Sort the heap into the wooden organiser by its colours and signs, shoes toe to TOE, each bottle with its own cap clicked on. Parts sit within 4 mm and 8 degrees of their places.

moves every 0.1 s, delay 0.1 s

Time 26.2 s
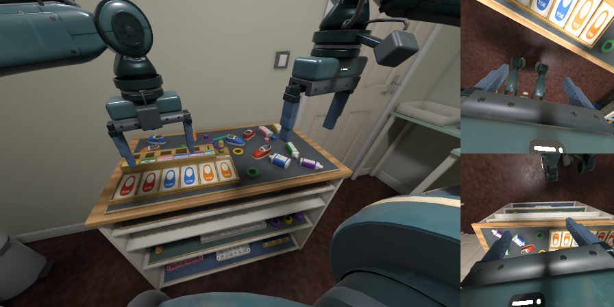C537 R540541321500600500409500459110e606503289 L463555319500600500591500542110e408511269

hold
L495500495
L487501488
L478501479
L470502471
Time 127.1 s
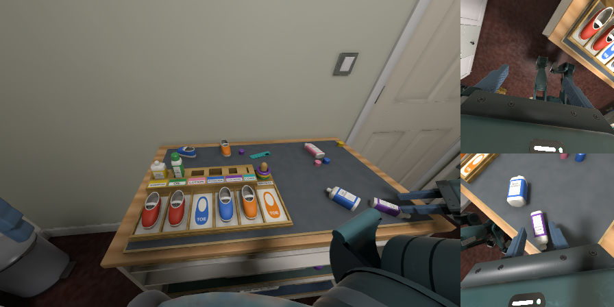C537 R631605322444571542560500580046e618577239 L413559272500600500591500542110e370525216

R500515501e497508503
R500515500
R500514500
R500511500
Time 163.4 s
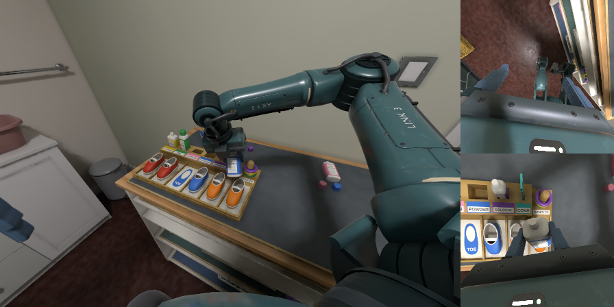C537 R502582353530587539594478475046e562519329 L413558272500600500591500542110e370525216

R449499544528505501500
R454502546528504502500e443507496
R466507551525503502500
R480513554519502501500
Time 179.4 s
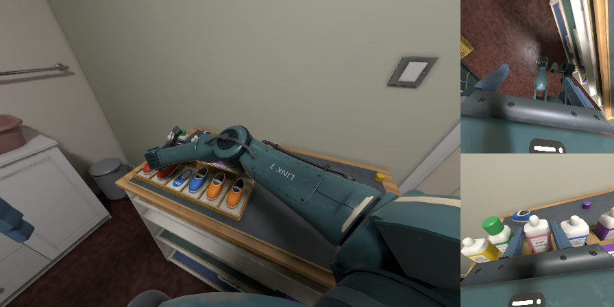C537 R466588399544523587589499455052e506545322 L413559272500600500591500542110e370525216

R522445497494499498500e532447514
R537452494490498497500
R550463492487497496500
R556472491485496495500
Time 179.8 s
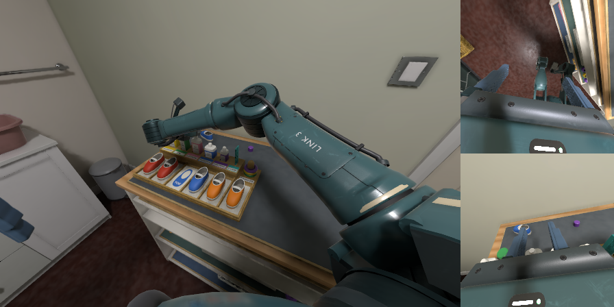C537 R475568397543529585590493457043e518528326 L413558272501600500591500542110e370525216

R560480491484496495500
R562485490484496495500
R563490490484495495500
R564493490483494495500
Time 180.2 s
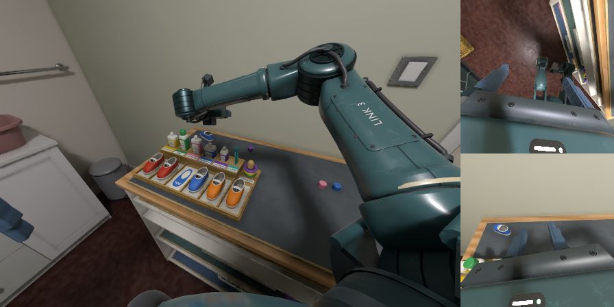C537 R499559393541545580591479466043e547515329 L413558272501600500591499542110e370525216

R564496489483493496500e568494485
R564497489484493496500
R564498489484492496500
R564499489484492497500
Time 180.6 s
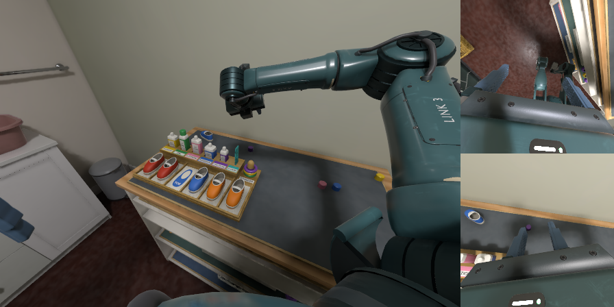C537 R530557387535563569592465484043e583514320 L413559272501600500591500542110e370525216

R563500489484492497500
R563501488484491497500
R563502488485490498500
R564503489485490498500
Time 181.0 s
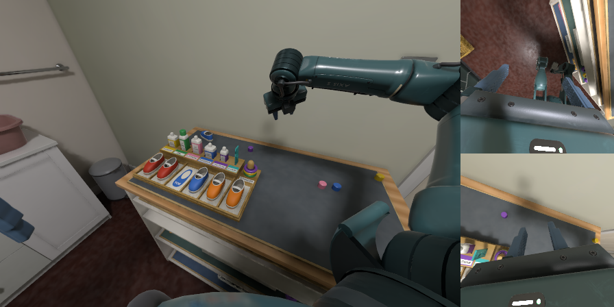C537 R553557382530575559592461502043e600521311 L413559272501600500591500542110e370525216

R564505489485490498500
R563506489485489499500
R562507488486489499500
R562508488487489500500
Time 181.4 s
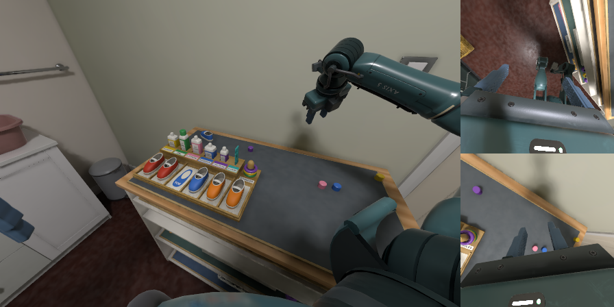C537 R580559377523587544590464525043e614536299 L413559272501600500591499542110e370525216

R563510488486488500500
R563512488486488500500
R561515488487488501500
R560519489488488501500
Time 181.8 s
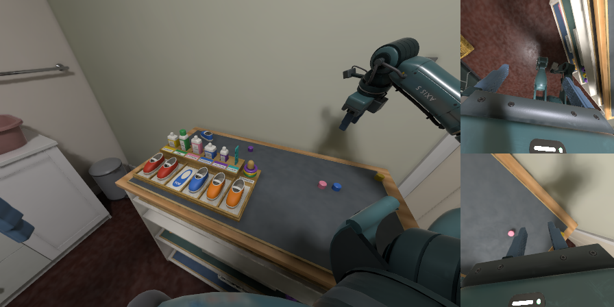C537 R607563371515595529584473546043e619546291 L413559272500600500591500542110e370525216

R559524489488488502500
R556528490489489502500
R553534491490489502500
R548540492491490502500
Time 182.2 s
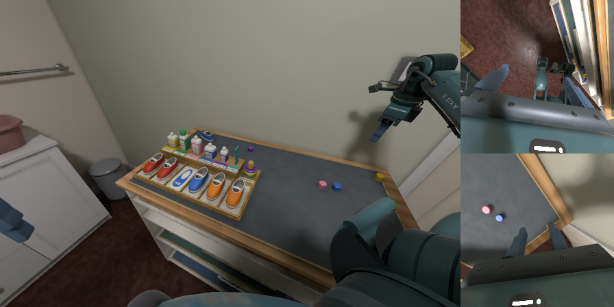C537 R632573365506599513576487564043e620549289 L413559272500600500591500542110e370525216

R541548493492491502500
R533553495494493501500
R524552497496495500500
R515546498498497500500
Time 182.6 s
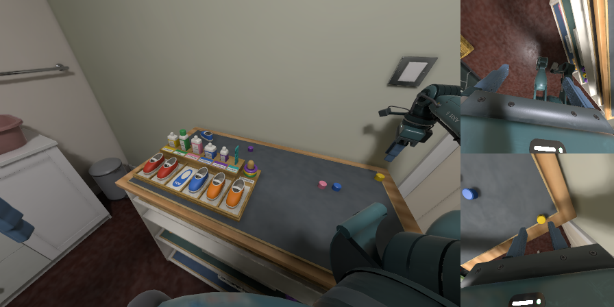C537 R649593360501600502567498574043e619547291 L413559272500600500591500542110e370525216

R508533500
R504520500500499500500
R501509501
hold
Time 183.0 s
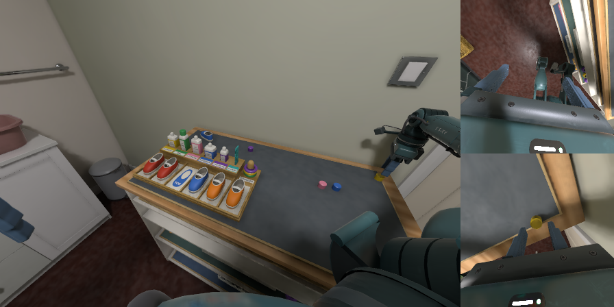C537 R654608359501600500565500576043e617546294 L413559272500600500591500542110e370525216

hold
hold
R500505499
R499511499
R499515499
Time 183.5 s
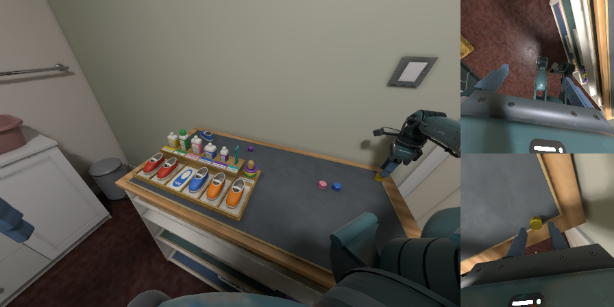C537 R654609359501600500565500576043e617546294 L413559272500600500591500542110e370525216

R499514500
R500512501
R500509500
R500505500
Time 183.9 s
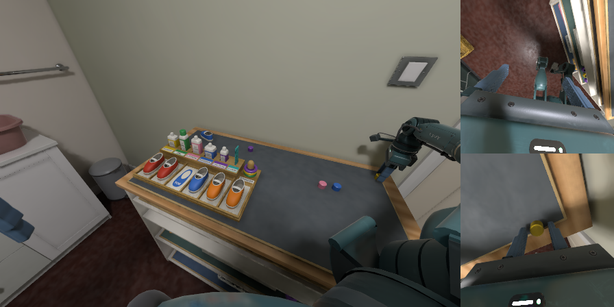C537 R654615359501600500565500576043e617546295 L413559272500600500591500542110e370525216

hold
hold
R500500500500500500460
R500500500500500500460
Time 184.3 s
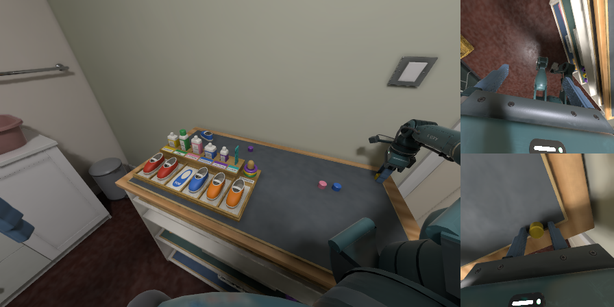C537 R654616359501600500565499576043e616546296 L413559272500600500591500542110e370525216

R500500500500500500460
hold
hold
hold
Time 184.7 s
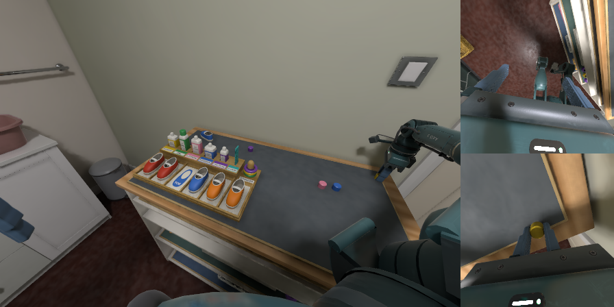C537 R654616359501600500565499576026e616546296 L413559272500600500591500542110e370525216

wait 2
R500490500
R500479500
R500473500
R500474499
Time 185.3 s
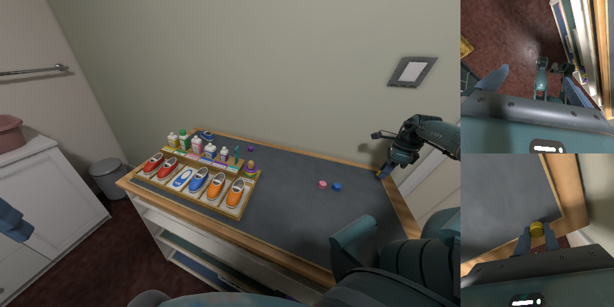C537 R654610359501600500565499576026e617546295 L413559272500600500591500542110e370525216

R500481500
R500488500
R500495500
hold
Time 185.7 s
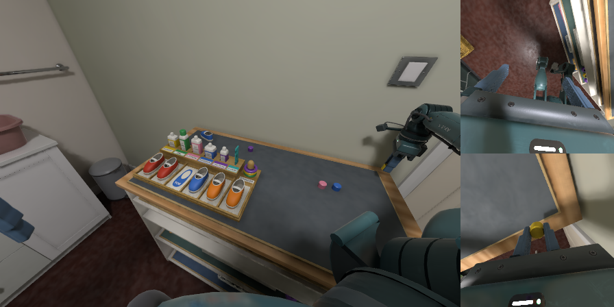C537 R654603359501600500565500576026e618546293 L413559272500600500591500542110e370525216

hold
B501501499
B503504497
B507508495
B511512492
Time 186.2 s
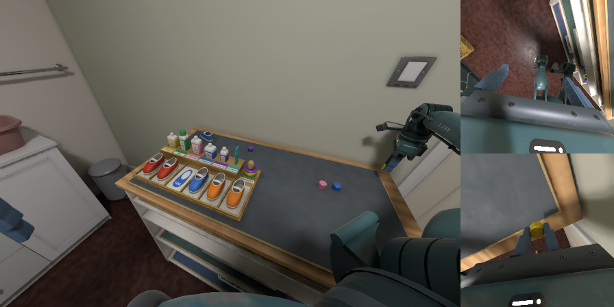C537 R653603359501600500565500576026e618546294 L413559272500600500591500542110e370525215

B514517489
B517521486
B520524483
B524527481
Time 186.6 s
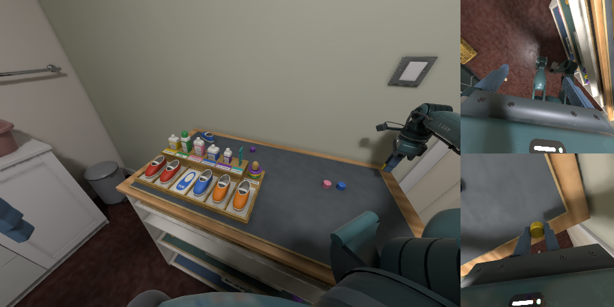C537 R654603359501600500565500576026e619546294 L413559272500600500591500542110e371525215

B526530479
B528532478
B530534476
B531535475
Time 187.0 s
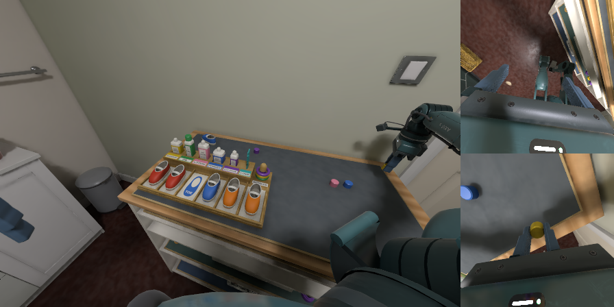C537 R654603359501600500565500576026e619546294 L413559272500600500591500542110e372525214

B532537474
B533538473
B534538473
B533538473
